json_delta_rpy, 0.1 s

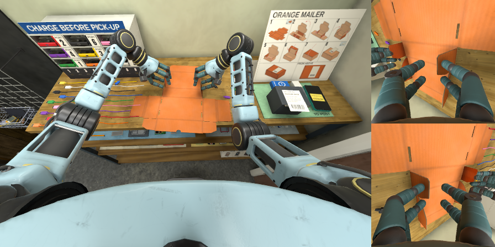R 577 -79 919, 12 53 -84, 2 84 54, 31, tips 19 -23 131, 19 23 131, -19 23 131, -19 -23 131. L 590 88 920, 3 -55 -84, 12 83 -54, 30, tips 19 23 132, 19 -23 131, -19 -23 131, -19 23 131. Base. Camera 119 -1 1353, 48 -1 -88, -2 -100 0

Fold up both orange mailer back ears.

{"right": {"position": {"x": 0.1, "y": 7.1, "z": -7.6}}, "left": {"position": {"x": 0.4, "y": -7.3, "z": -6.7}}}
